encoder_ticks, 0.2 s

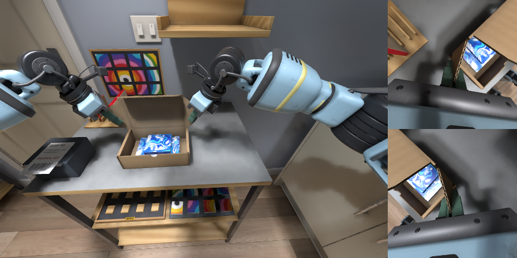R joints 126 29 -77 89 -95 76 10, 626 -70 918, 31 35 -88, 77 -64 1, 2. L joints 123 39 -73 82 -86 80 -19, 649 182 918, 23 -39 -89, -87 -49 -1, 2. Torso joints 284. Base. Camera 235 -13 1195, 76 -12 -64, -15 -99 0
3478,2380,1168,3064,970,2911,2160,2,3450,2492,1219,2977,1074,2958,1836,2,284,0,0,2048

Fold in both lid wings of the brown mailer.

3489,2371,1153,3092,924,2922,2309,0,3456,2504,1205,3033,1028,2942,1990,0,284,0,0,2048
